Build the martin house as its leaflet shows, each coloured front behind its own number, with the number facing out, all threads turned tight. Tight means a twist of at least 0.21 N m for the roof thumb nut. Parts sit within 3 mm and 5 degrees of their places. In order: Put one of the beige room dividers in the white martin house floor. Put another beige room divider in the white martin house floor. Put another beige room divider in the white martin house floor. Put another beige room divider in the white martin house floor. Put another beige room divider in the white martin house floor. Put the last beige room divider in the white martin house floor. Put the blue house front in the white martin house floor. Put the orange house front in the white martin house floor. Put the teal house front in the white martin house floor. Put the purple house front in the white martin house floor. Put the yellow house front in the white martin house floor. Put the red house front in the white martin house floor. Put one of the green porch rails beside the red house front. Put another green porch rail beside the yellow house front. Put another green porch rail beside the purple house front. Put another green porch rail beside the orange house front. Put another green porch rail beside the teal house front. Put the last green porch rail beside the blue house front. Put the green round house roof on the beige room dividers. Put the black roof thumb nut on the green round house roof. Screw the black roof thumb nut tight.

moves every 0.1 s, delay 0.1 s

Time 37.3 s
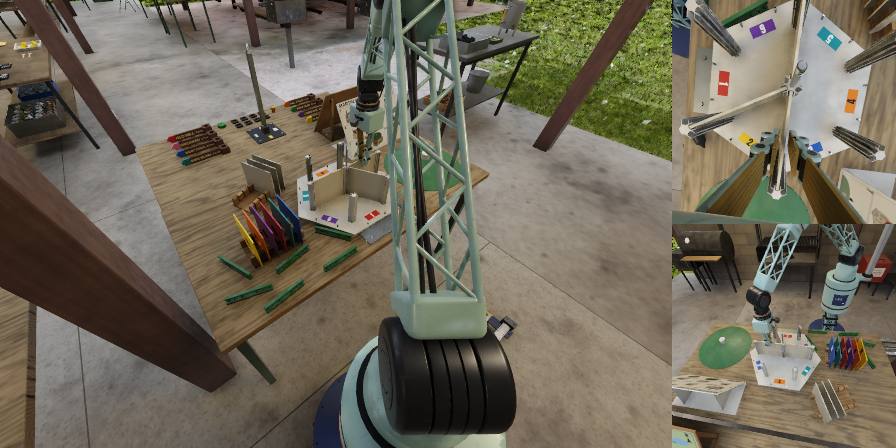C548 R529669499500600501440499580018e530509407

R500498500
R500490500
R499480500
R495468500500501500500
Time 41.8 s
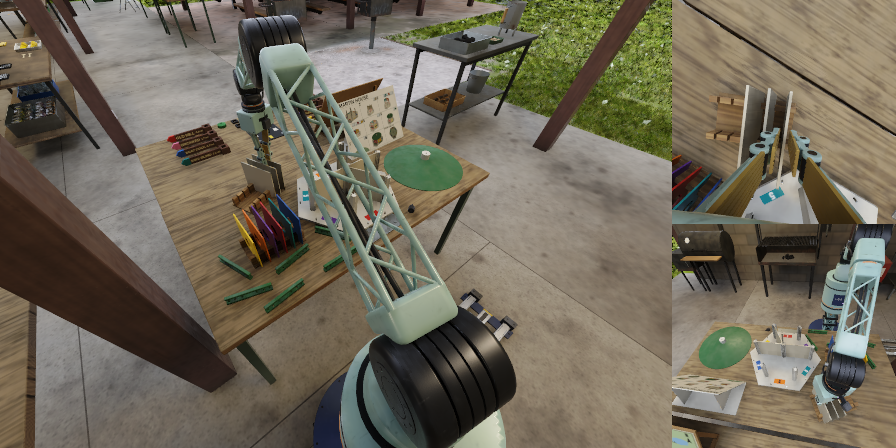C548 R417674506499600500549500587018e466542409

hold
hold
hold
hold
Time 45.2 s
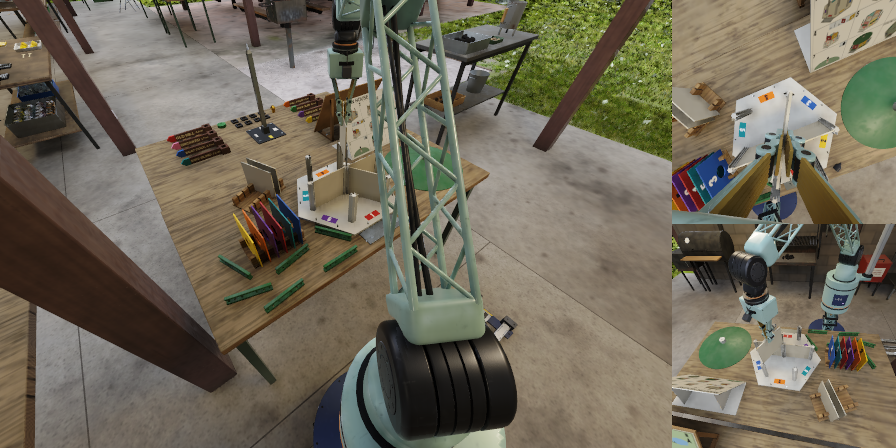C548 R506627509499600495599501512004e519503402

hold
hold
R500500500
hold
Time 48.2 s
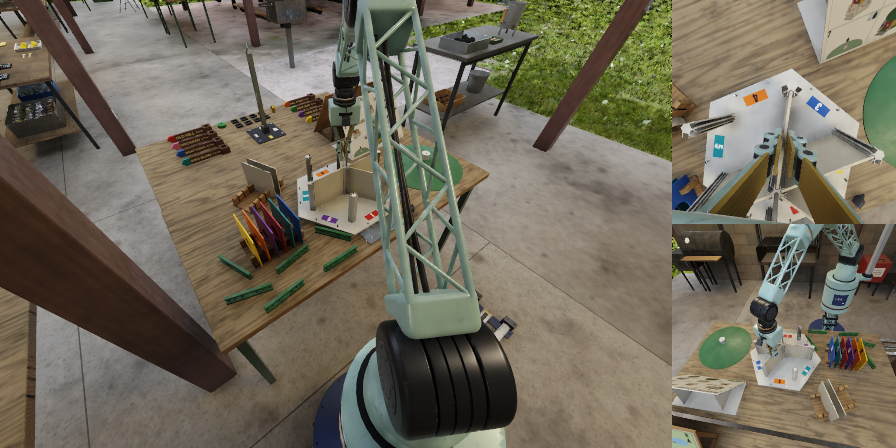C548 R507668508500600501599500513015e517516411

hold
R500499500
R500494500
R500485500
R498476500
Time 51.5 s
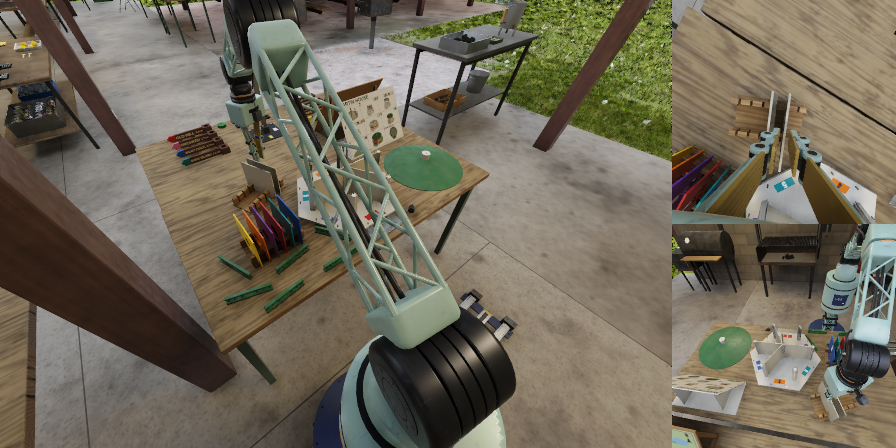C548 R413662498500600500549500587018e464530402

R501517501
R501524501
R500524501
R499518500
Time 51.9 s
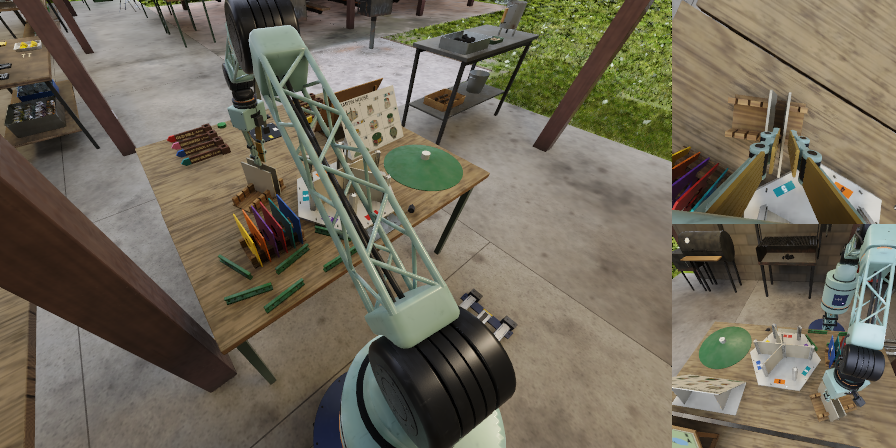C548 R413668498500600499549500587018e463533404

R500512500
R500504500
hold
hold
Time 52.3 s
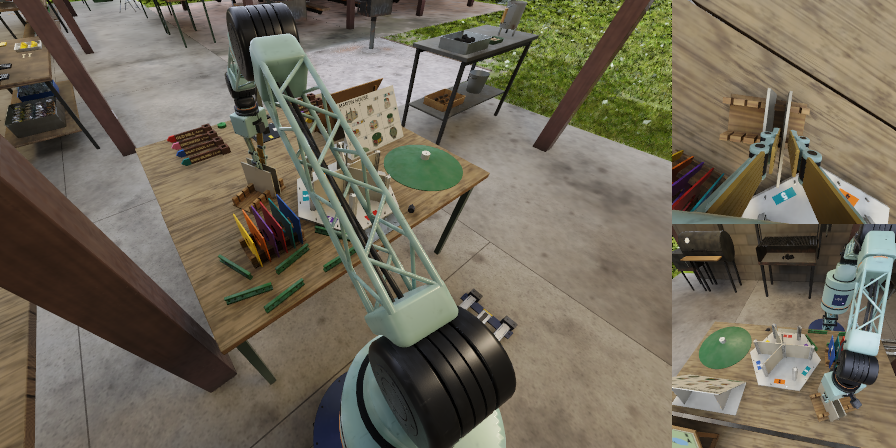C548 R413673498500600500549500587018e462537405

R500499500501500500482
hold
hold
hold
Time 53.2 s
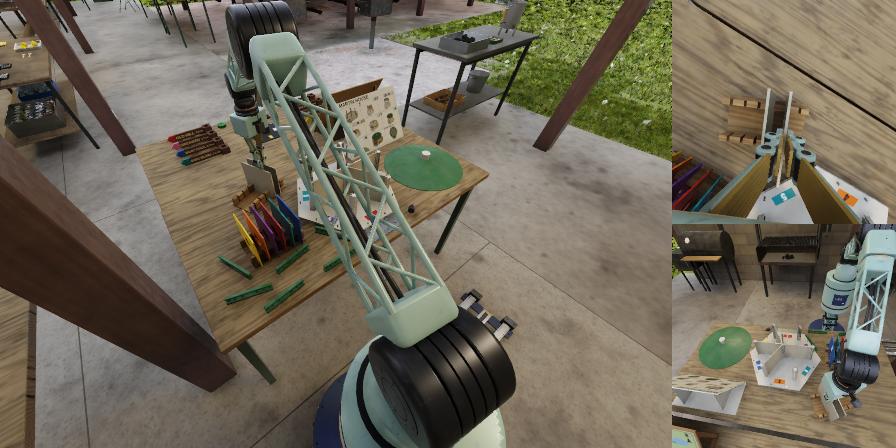C548 R413673498500600501549499587004e462536405

R500482500
R501467500
R502460500
R510456499499499500500
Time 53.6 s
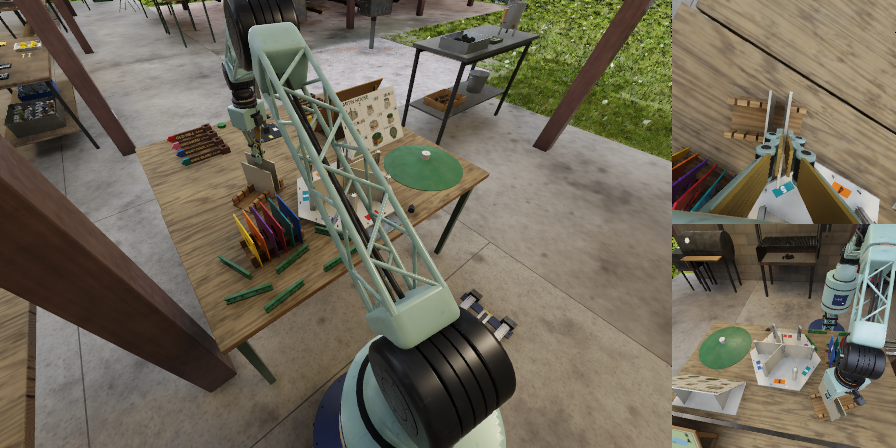C548 R413663498500600501549499587004e463531403

R520458498
R531462497499499500500
R538466497499499499500
R542471497498498498500
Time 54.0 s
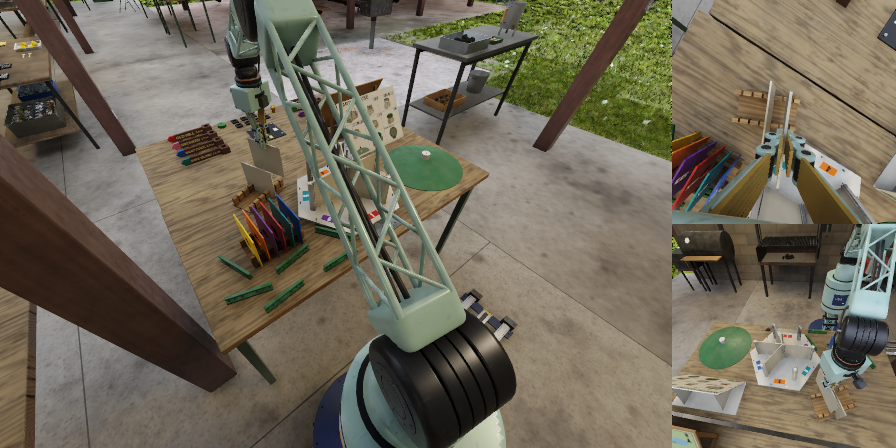C548 R423646497499600501548499588004e470518399

R545475497
R546478497498498498500
R547479497498497498500
R547480498498497497500
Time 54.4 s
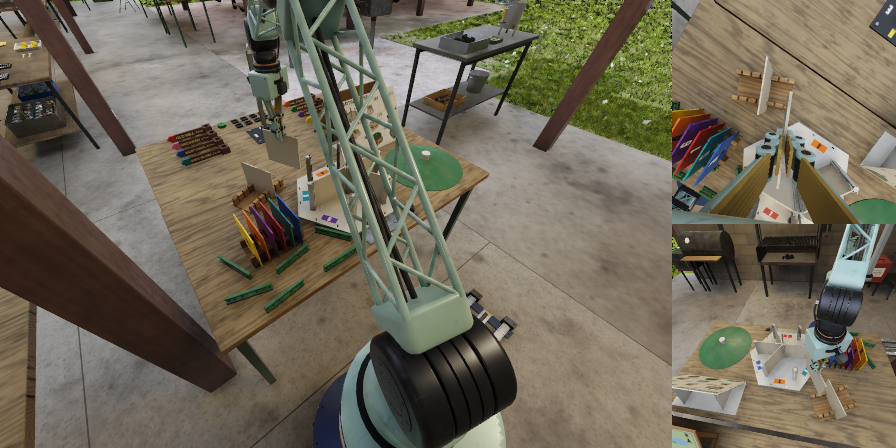C548 R443635496500600500545500589004e482506395

R549481498499498497500
R549483499499498498500
R549484499499497498500
R548489499
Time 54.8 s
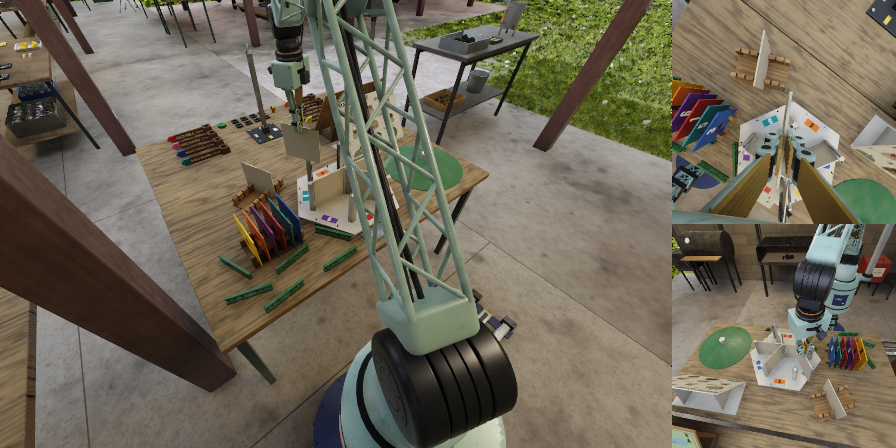C548 R467626495502600499541500591004e496495391

R545494498499498498500
R538500499
R529504499
R518506499499500498500
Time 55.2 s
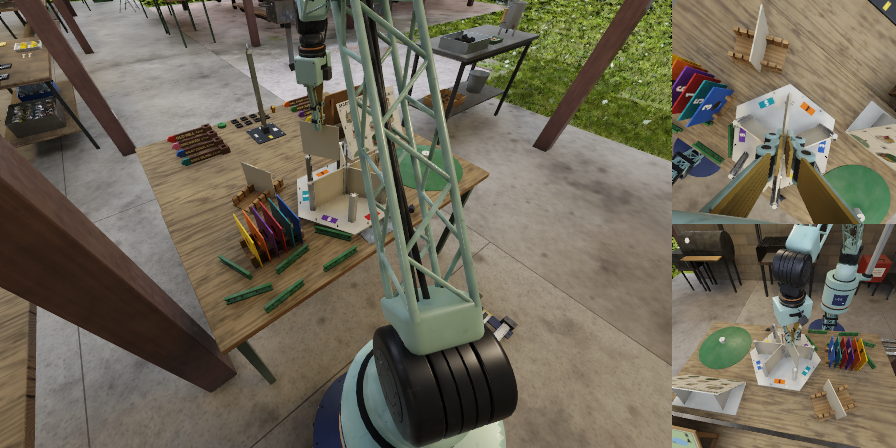C548 R482625494503600499539500592004e504492391

R510506499
R504504500
hold
hold
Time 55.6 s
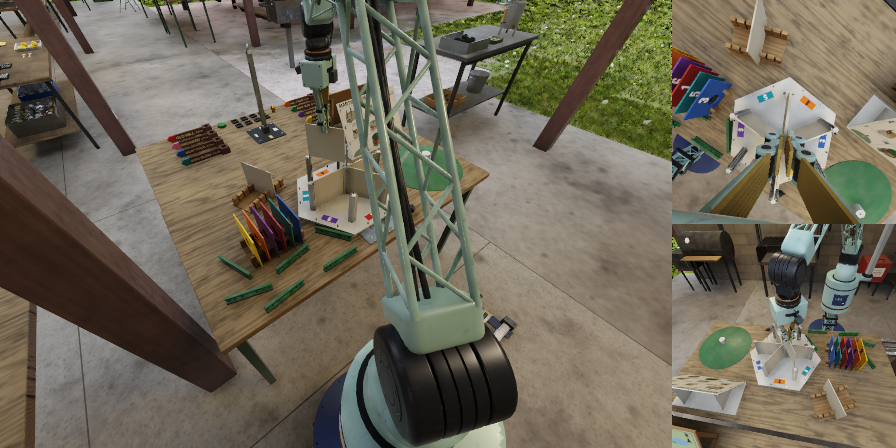C548 R486627494504600498539500592004e506492392

hold
hold
R500502500
R500504501501500500500
R500505501
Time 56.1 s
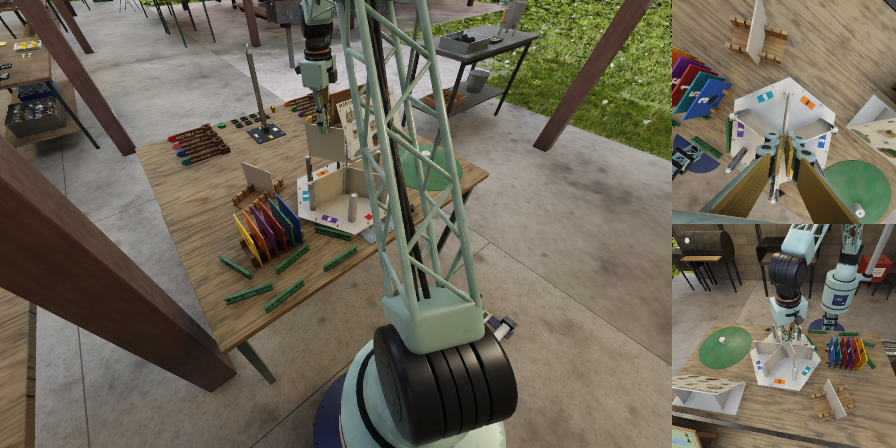C548 R486627494505600498539500592004e506492392

R500505500
R498505501
R497505501
R498505501
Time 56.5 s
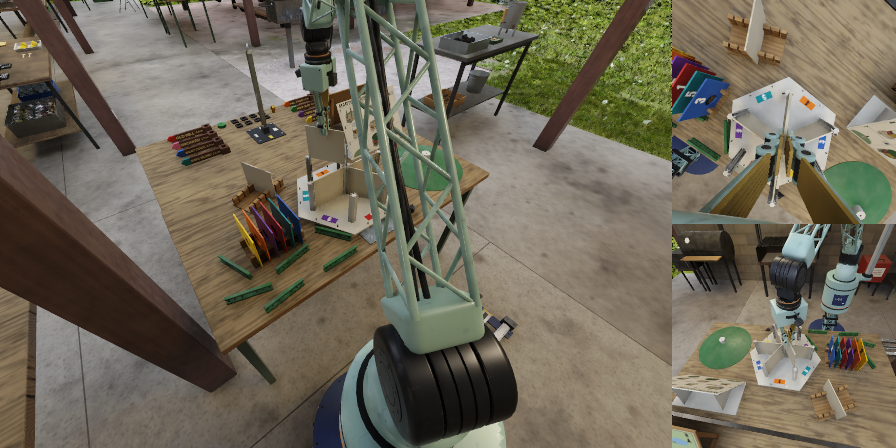C548 R486630494505600499539499592004e506493392

R500508500
R502514499501500501500
R504522498502500503500
R505532498502500504500
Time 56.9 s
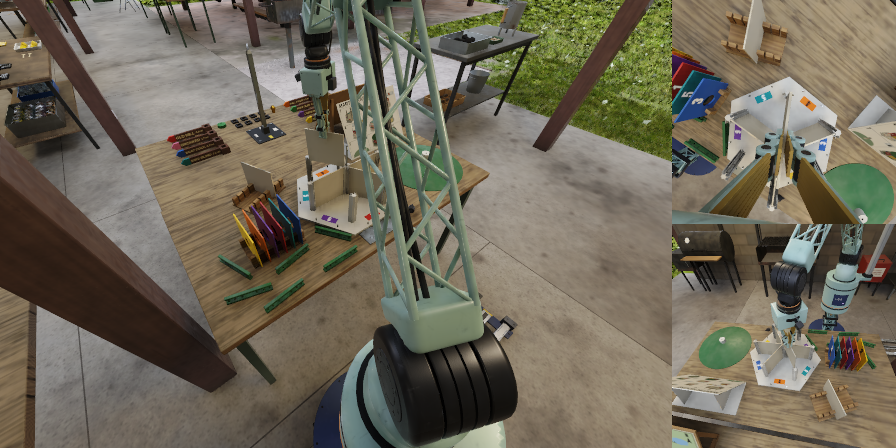C548 R486634494504600499539499592004e505494393

R504539499501500503500
R502545500
R500546500
R500541500
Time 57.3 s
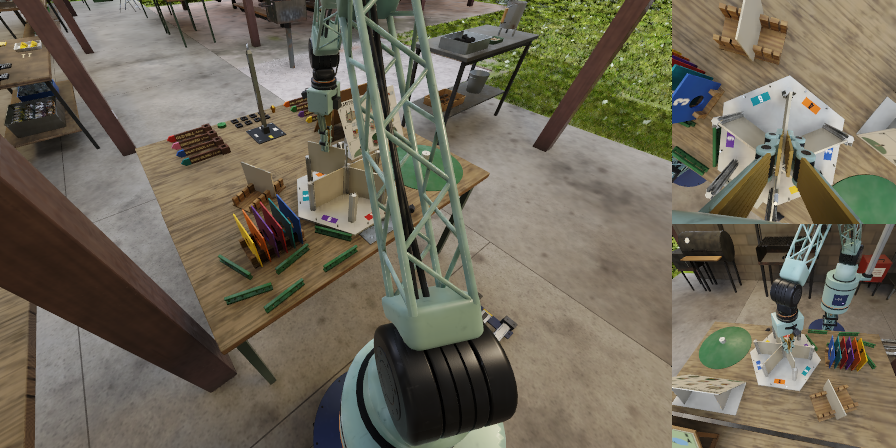C548 R488651494500600500539500592004e507499398

R500534500
R501524500
R501516500
R500506500
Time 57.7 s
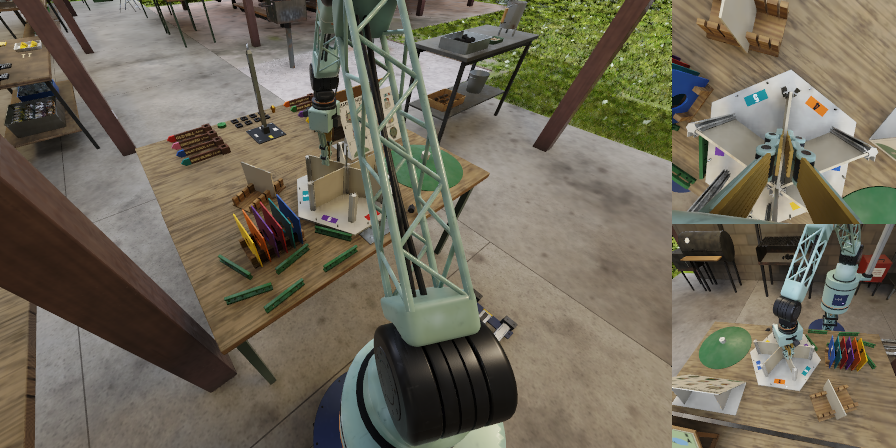C548 R488666494500600501539499592004e506507403

hold
hold
R500500500500500500512
hold
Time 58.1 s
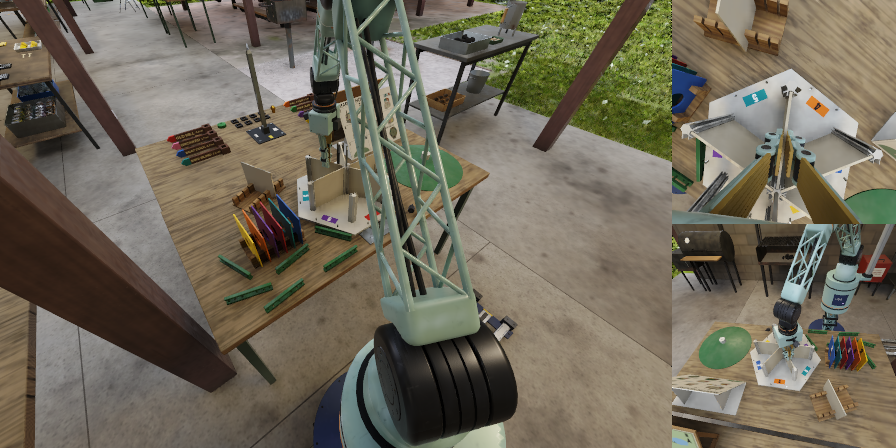C548 R488668494500600501539499592004e506508404

hold
hold
R500499500
R500491500
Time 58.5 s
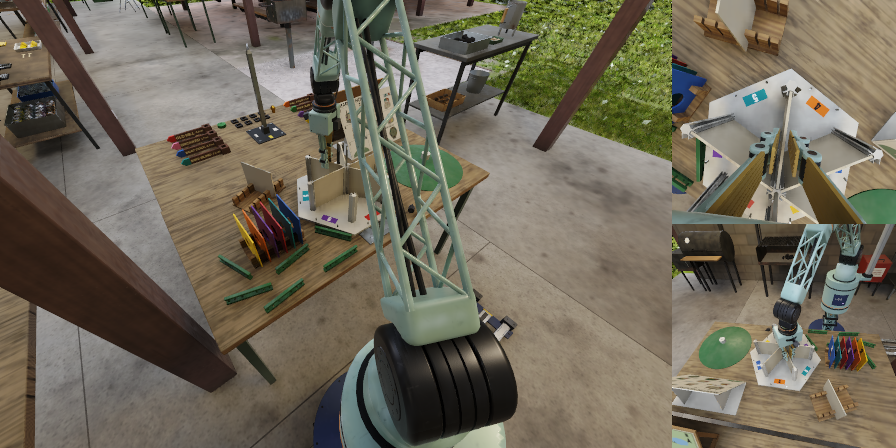C548 R488668494500600501539499592018e506508404

R499482500
R494474501
R485472502
R470475502499501500500
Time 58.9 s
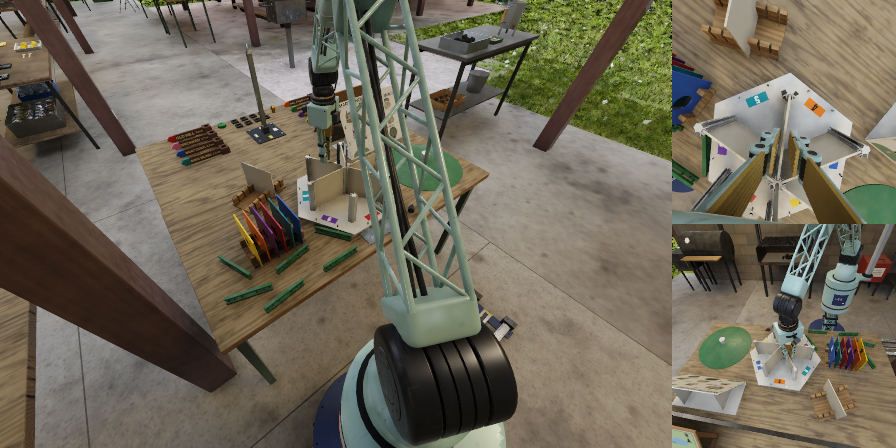C548 R486659494500600501539499592018e506504401

R457482501499502500500
R450491501500502499500
R448496499500502500500
R446501497500503500500
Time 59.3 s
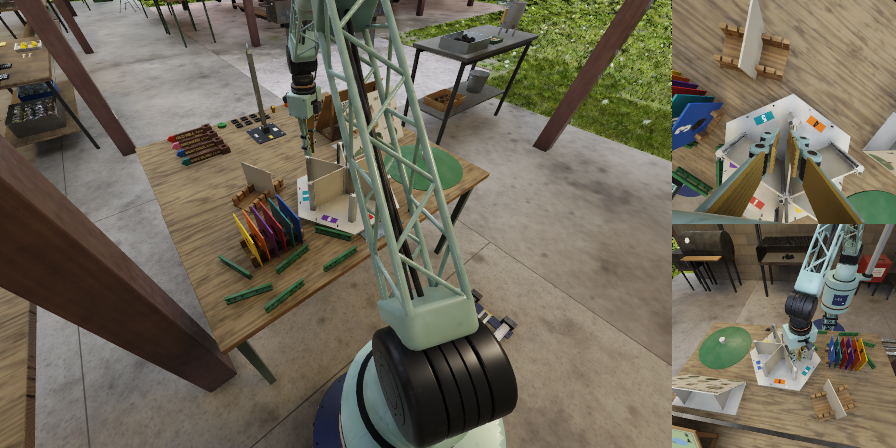C548 R467652494501600501541499591018e497503399

R447504496500503501500
R447505496500502501500
R449506495500502501500
R448508495500503501500
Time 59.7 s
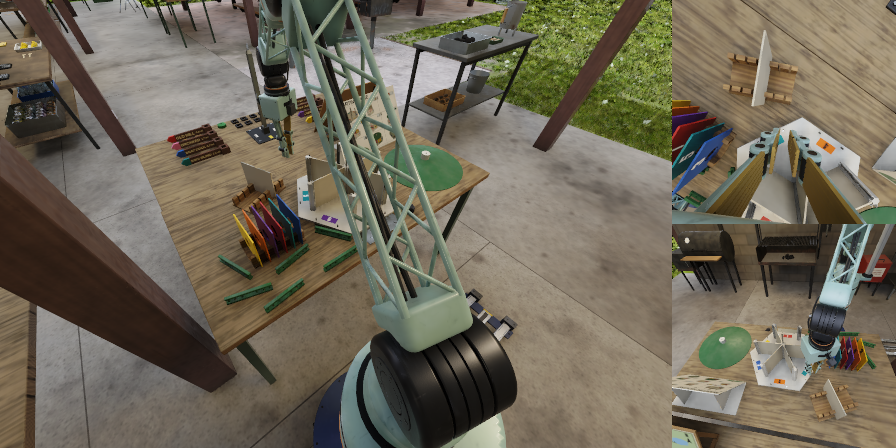C548 R444654493501600500545499589018e483509398

R448508495
R450509496500502502500
R452509497500502502500
R460509498
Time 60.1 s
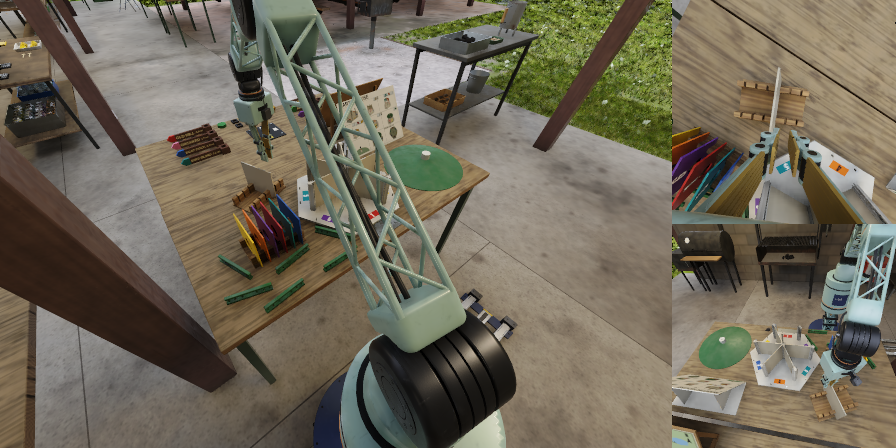C548 R421657491501600499548500588018e470517398

R469510500501501501500
R481508500
R490506501
R496503501
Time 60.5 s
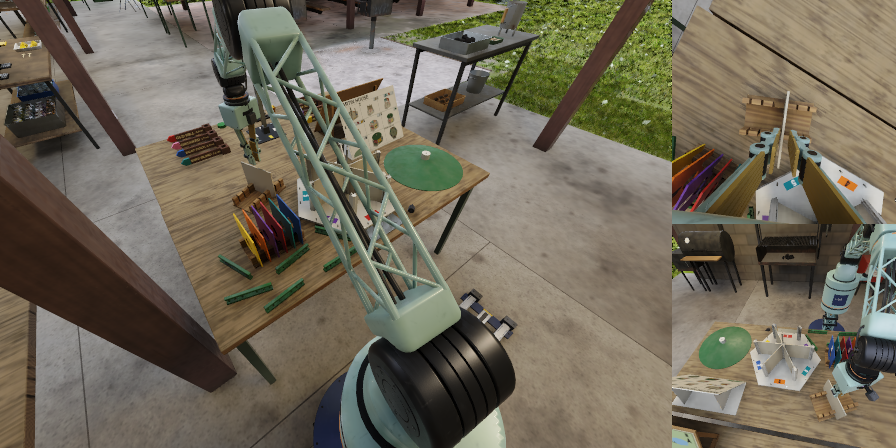C548 R409661490501600500549499587018e461525398

R498501500
hold
hold
hold
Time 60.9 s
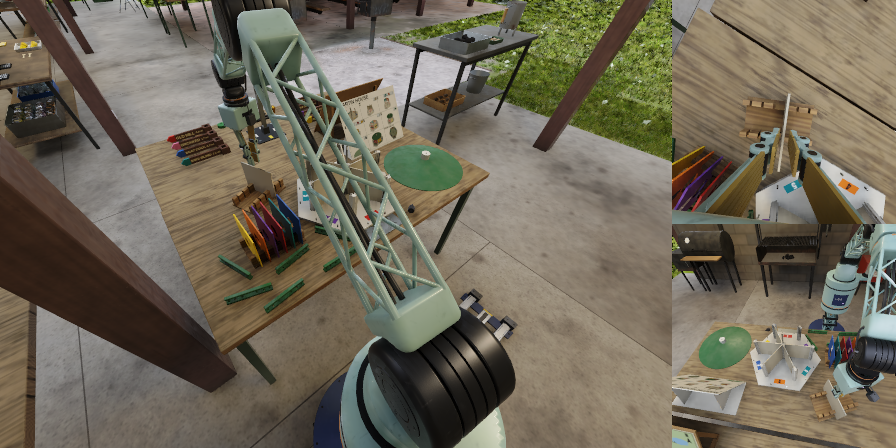C548 R408661490500600500549500587018e461525398

R500509500
R500518499
R500525499
R500523499500500501500
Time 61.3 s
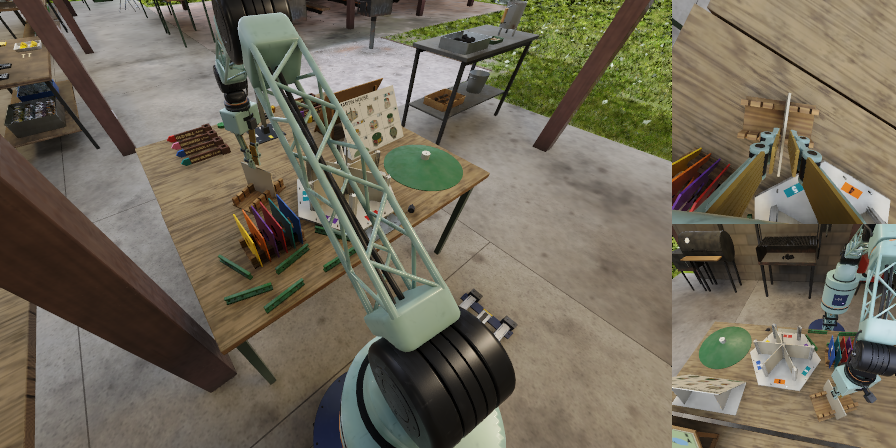C548 R408667490500600500549500587018e461527399

R500518500
R500513501
R500505500
hold
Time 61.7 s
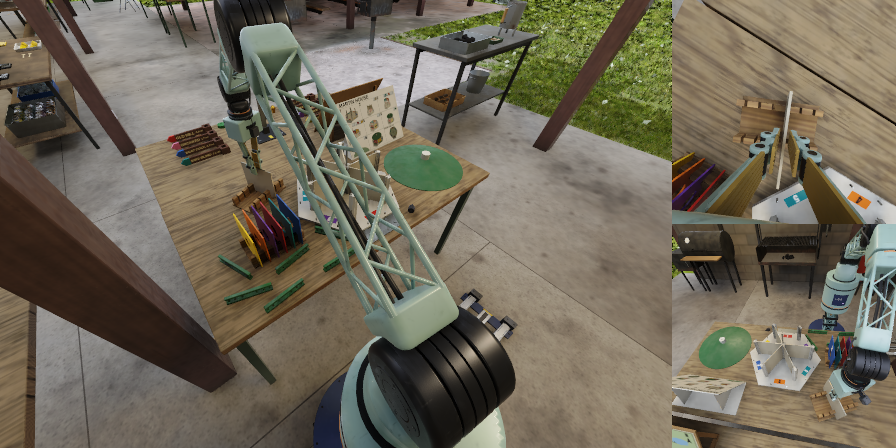C548 R408674490500600500549500587018e460531401

hold
R500500500500500500482
hold
hold
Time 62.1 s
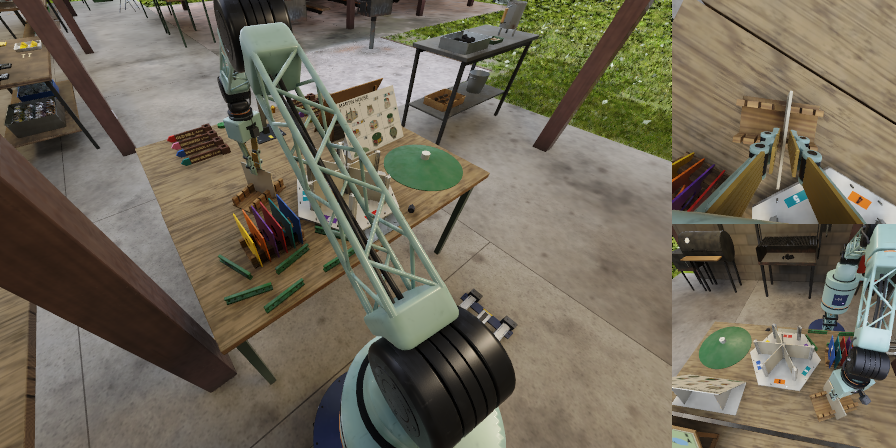C548 R408674490499600500549500587018e460531401

hold
hold
hold
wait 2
R500490500
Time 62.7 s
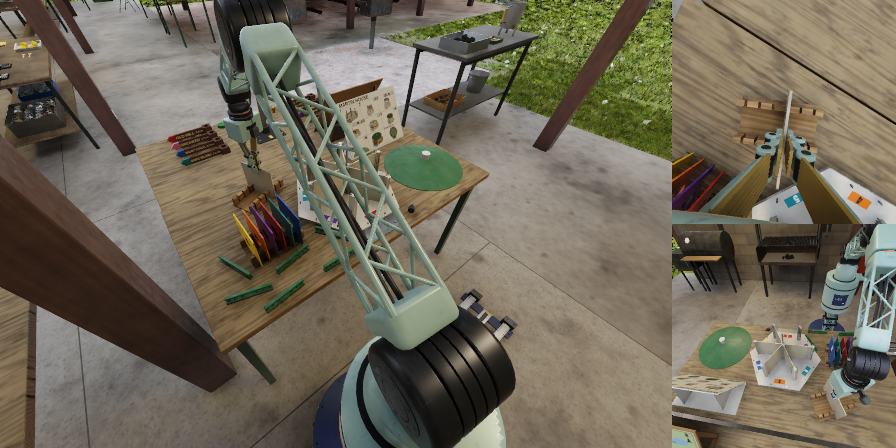C548 R408674490499600500549500587004e460531401

R500479500
R501465500
R503458499500501500500
R512452497499503500500
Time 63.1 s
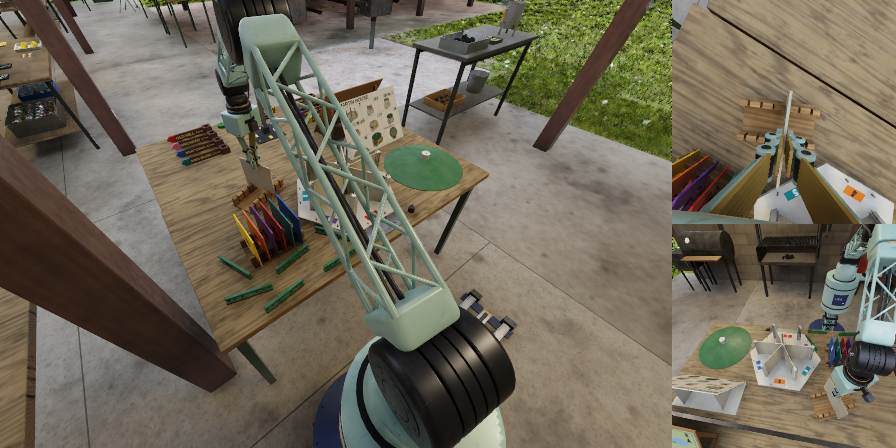C548 R409666490499600500549500587004e461526399

R522453494499505500500
R531459491499507500500
R537463489499509500500
R541468488499510500500
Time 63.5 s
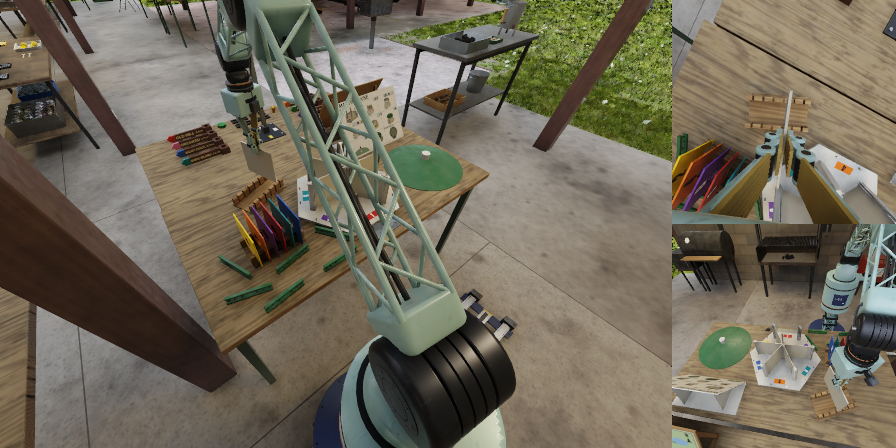C548 R417646488498600501555500583004e469510393

R543472487499511499500
R544476486499512499500
R544478486499512499500
R545482486499513499500
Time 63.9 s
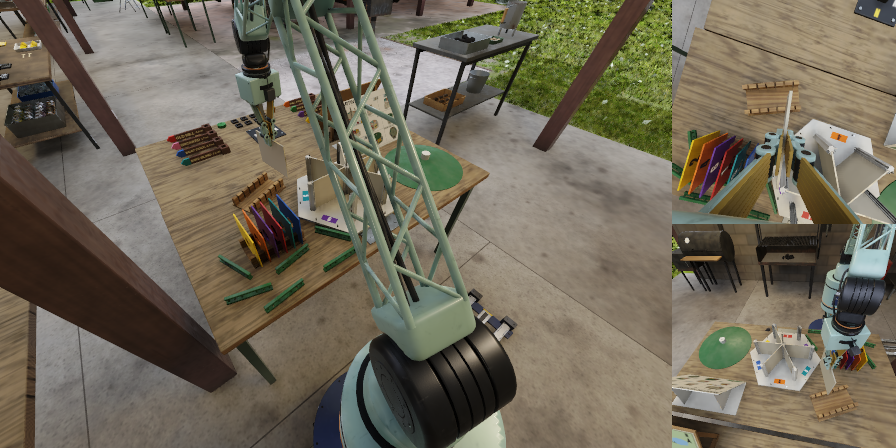C548 R435633482497600502569500573004e481494385

R546484485499514499500
R546487485499514499500
R546488485499514499500
R546491485499514499500
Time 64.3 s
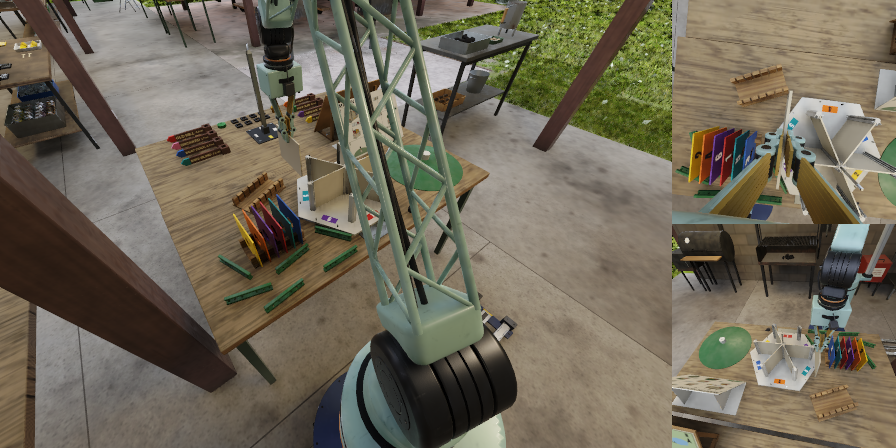C548 R455626476497600504582500557004e494482377

R547493485499514499500
R548495485499513499500
R549497485499513499500
R549499485500513499500
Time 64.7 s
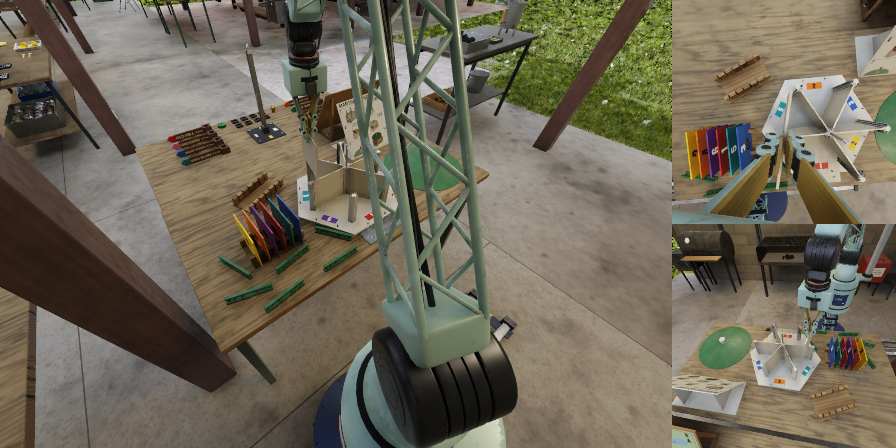C548 R476622469497600505592501539004e505473370

R549502486500513499500
R549504486499511498500
R547506488499510498500
R540508491500507498500
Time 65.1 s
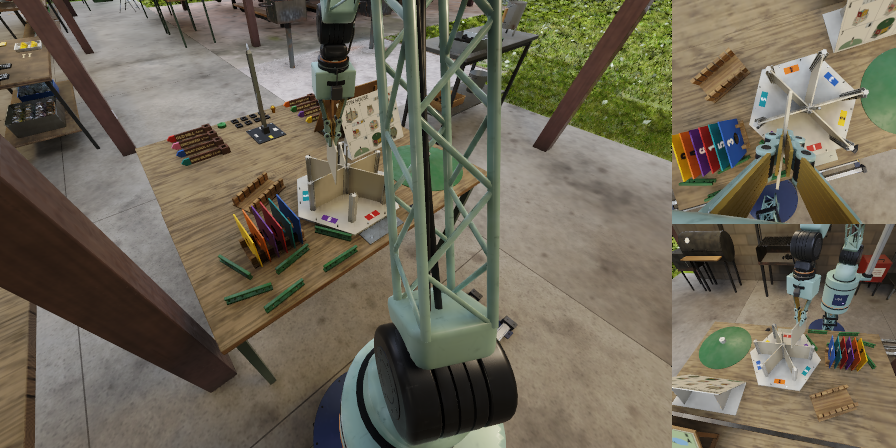C548 R497623463497600506598501521004e516467365

R531509493500504499500
R520508496499502499500
R511506498
R504504500
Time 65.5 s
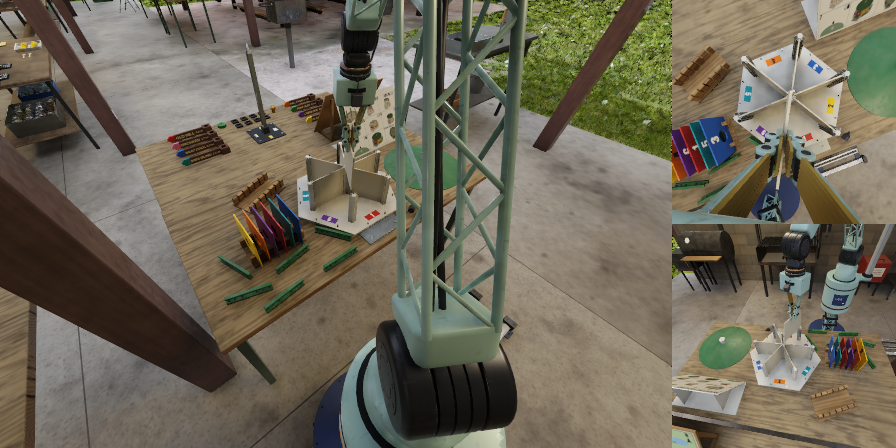C548 R512626459498600506599502513004e523466365

R502501500
R501500500501500499500
hold
hold
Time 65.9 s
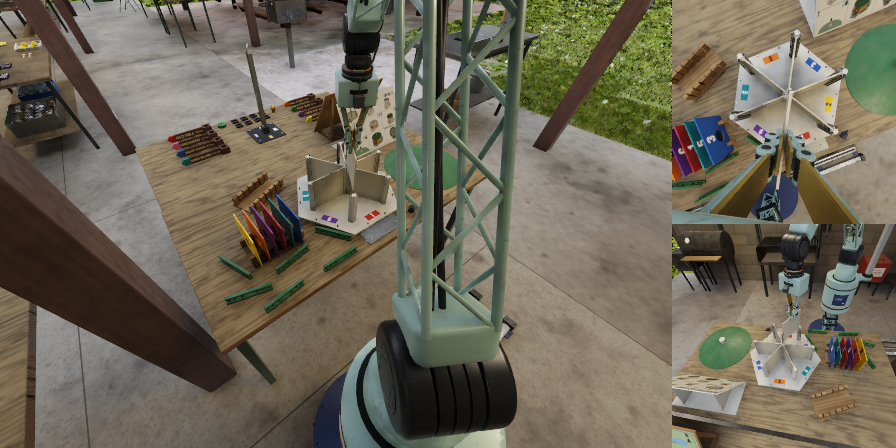C548 R513627459499600506599500513004e523466365

hold
R500502500
R500505500
R500506500
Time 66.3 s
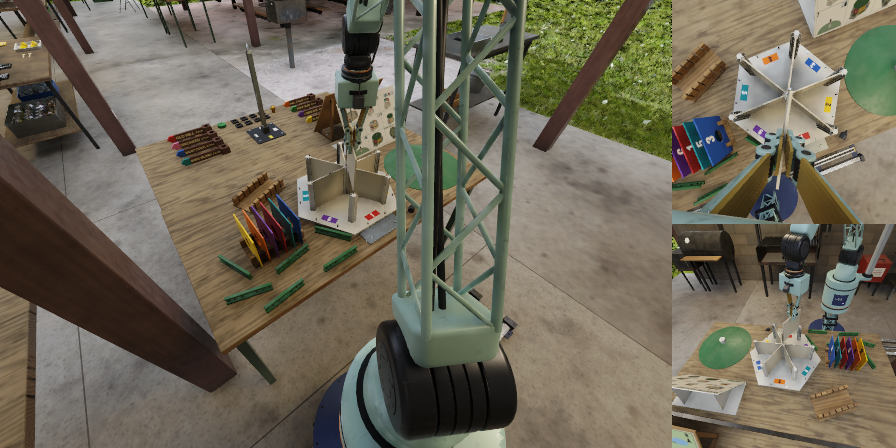C548 R513628459499600506599500513004e523466365

R500506500
R500505499
R500505497
R500505497
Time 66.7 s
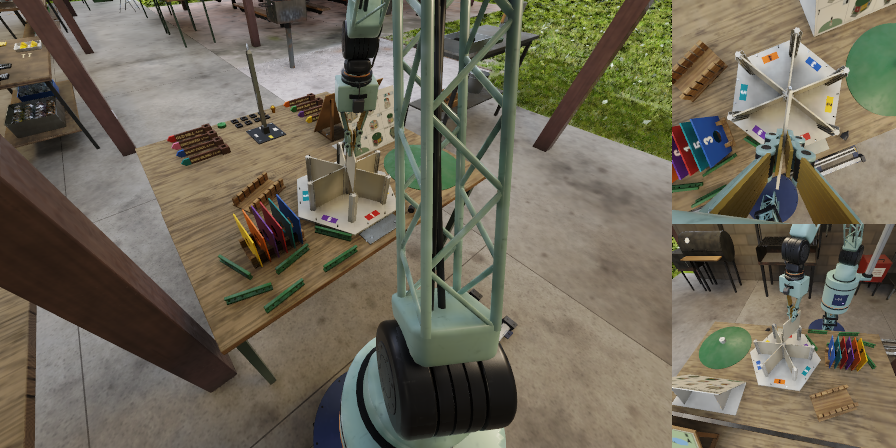C548 R513630459499600506599500513004e523467366

R500508499
R500515502498500500500
R500523505496500500500
R499532506495500499500
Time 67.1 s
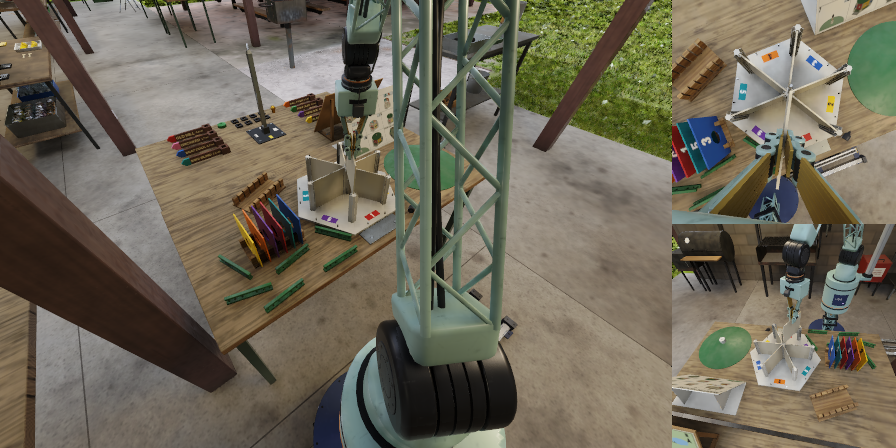C548 R513634459499600506599500513004e523469369

R499540504497500499500
R500545502499500500500
R501545500
R500542500
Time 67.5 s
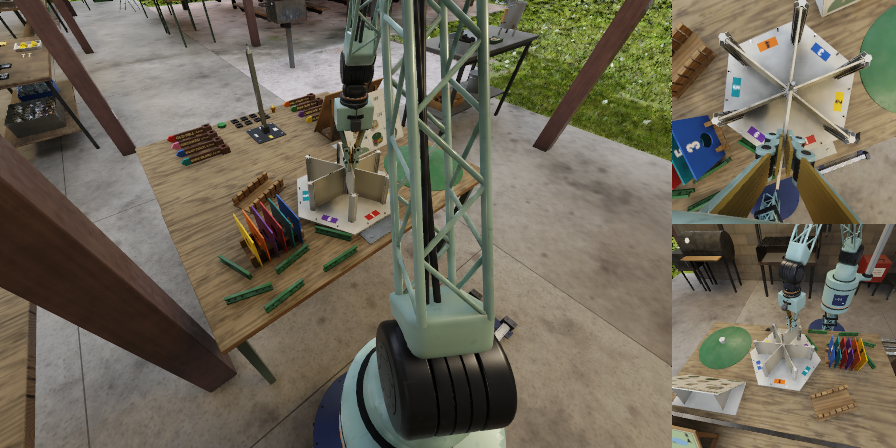C548 R513651461500600500599500513004e521480382

R500535500
R500525500
R500515500
R500506500
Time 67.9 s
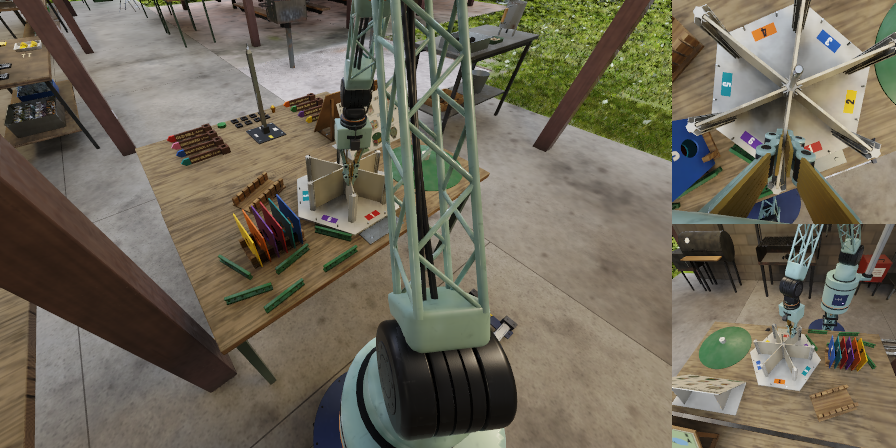C548 R513667461499600500599501513004e521488390

hold
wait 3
R500501500500500500512
hold
hold
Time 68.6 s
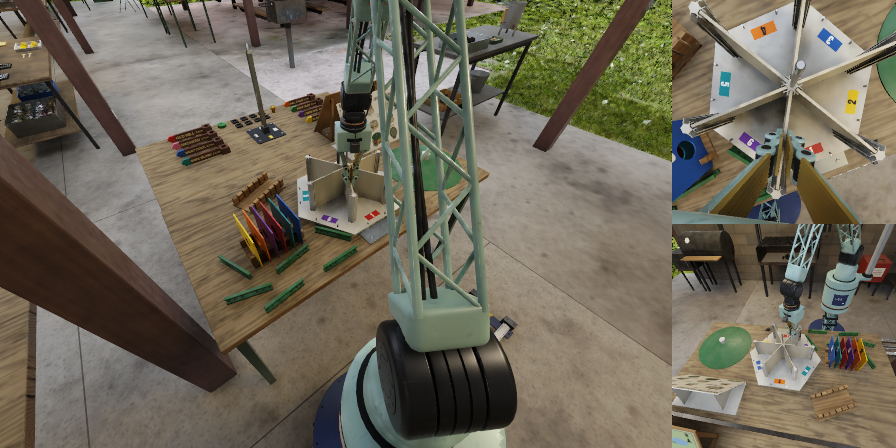C548 R513668461499600500599501513004e520489391

hold
hold
hold
R500495500
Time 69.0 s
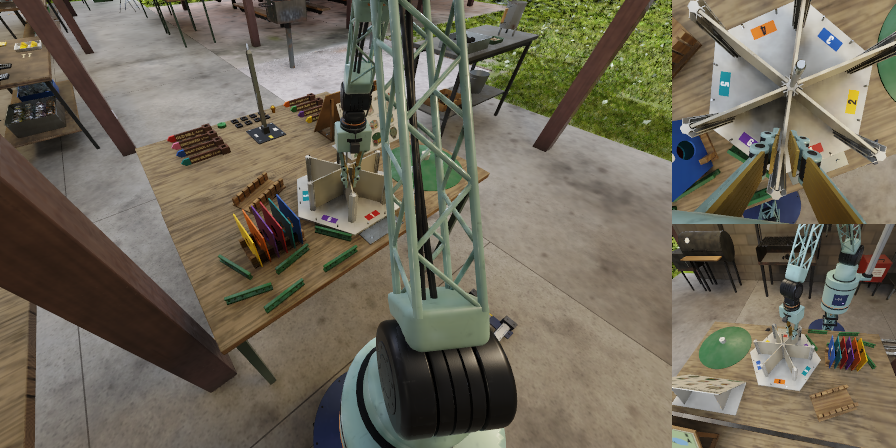C548 R513669461499600500599501513018e520489391

R500487500
R499477498
R498469496
R491468490500498500500
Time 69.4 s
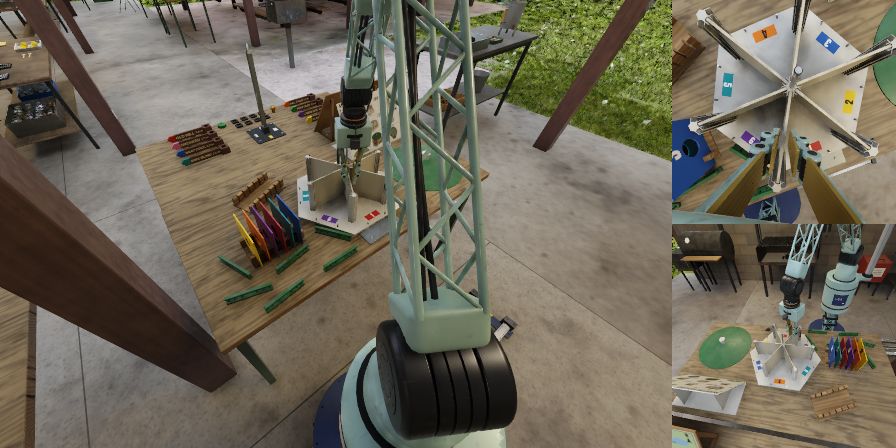C548 R513663460499600501599501513018e521486388

R480475484500496500500
R469485479499493499500
R462492476499491499500
R458497476499489500500
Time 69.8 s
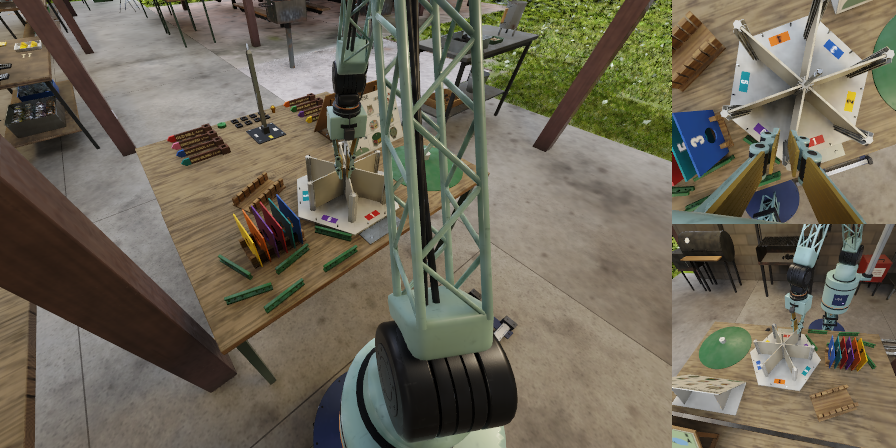C548 R502652453500600501598500521018e514476376

R457500478499488501500
R456503479499487501500
R456504479499487501500
R456506479499488501500
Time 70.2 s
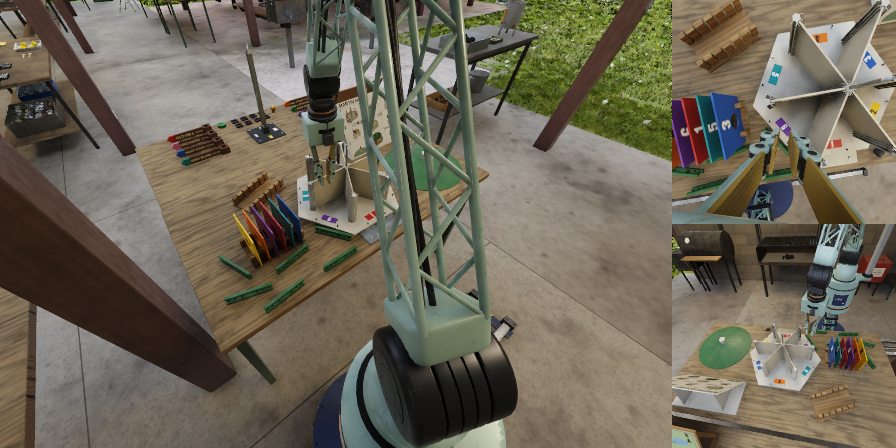C548 R486652444500600501593499536018e505474372

R457508479499488501500
R457509480499489501500
R458510481499490501500
R463512483499492501500
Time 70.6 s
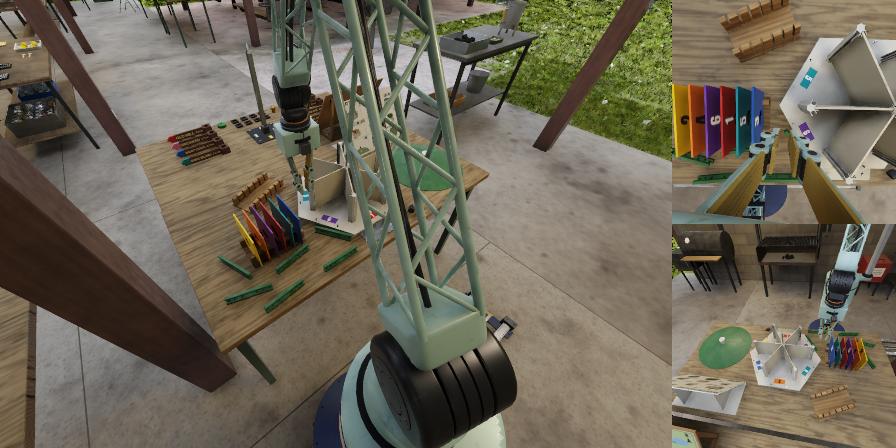C548 R467655435501600501585498552018e493475369

R471513487499495502500
R480511491499497502500
R488508495
R494505498
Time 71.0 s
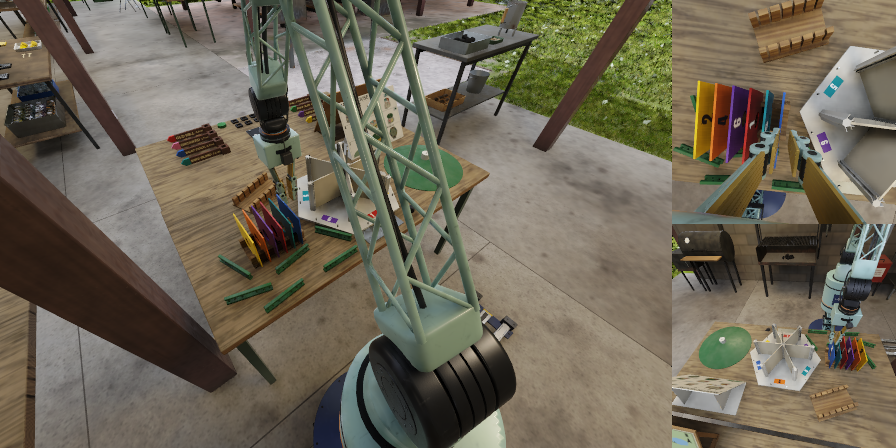C548 R453660429501600500580499560018e483478368

R498503499
hold
R500500500
hold
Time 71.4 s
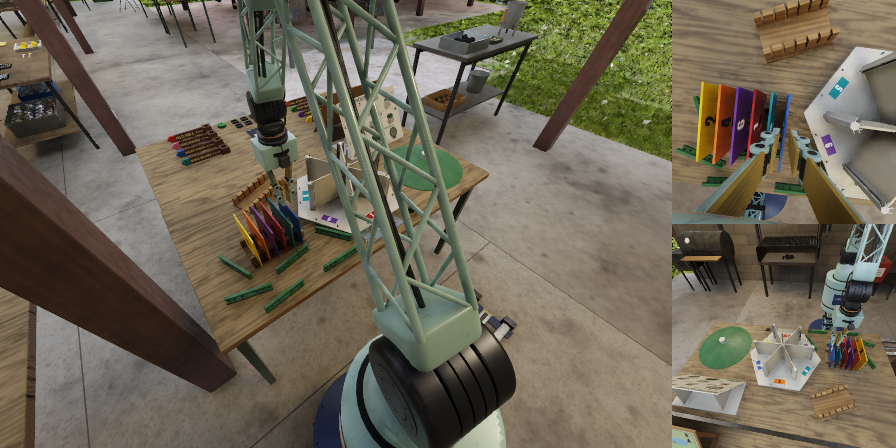C548 R452661428500600500580500560018e482479369

hold
R501508500
R502517500
R501524500
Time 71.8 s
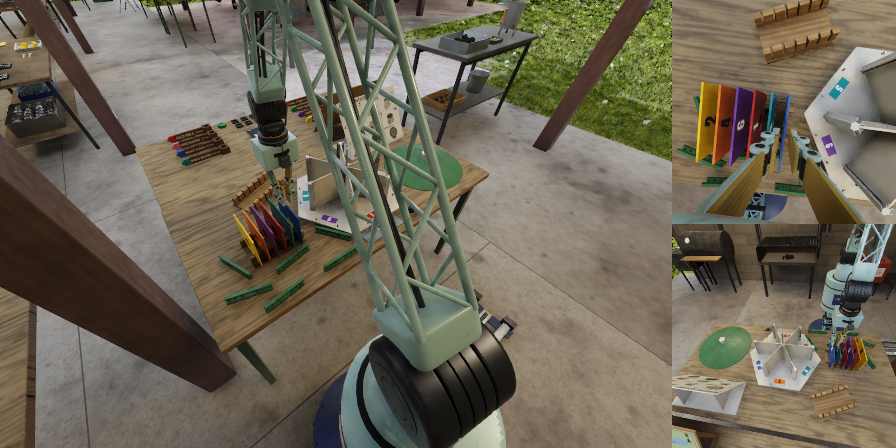C548 R452663428500600500580500560018e482480370

R500525499
R500519500
R500512500
hold
